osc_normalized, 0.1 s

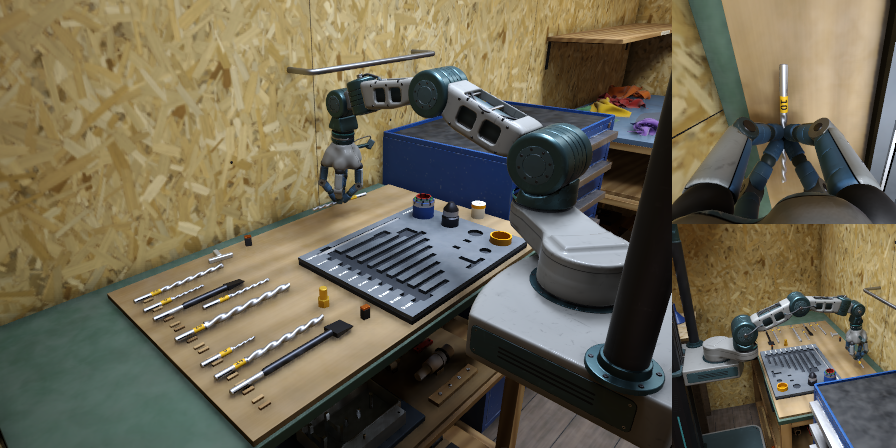R 745 -112 68, 10 -1 -100, -61 79 -7, 6, tips 0 -13 156, 12 0 156, 0 12 156, -13 0 156. Base. Camera -178 757 567, 67 -62 -42, -69 -73 -3

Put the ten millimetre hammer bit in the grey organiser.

[-0.103, 0.039, 0.023, -0.006, 0.038, -0.203, 1.00, 0.000, 0.007, -0.006, -0.006, 0.000, -0.006, 0.000, -0.007, -0.006, 0.006, 0.000, -0.006, 0.000, 0.000, 0.000]
